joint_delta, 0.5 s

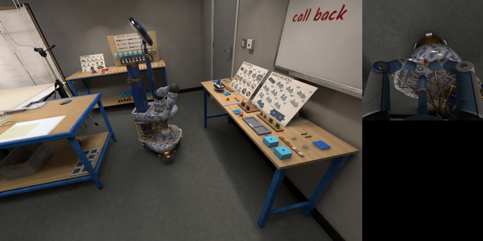R joints 37 60 -28 136 101 28 31, 164 -226 387, -2 11 -99, -99 15 4, 28, tips 0 -22 133, 19 11 133, -19 11 133. Torso joints 230. Base. Camera 665 -1417 1392, -23 82 -53, 97 21 -9

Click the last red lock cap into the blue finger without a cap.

R501522505504556507485501t500500500i500500500m500500500 B500500500
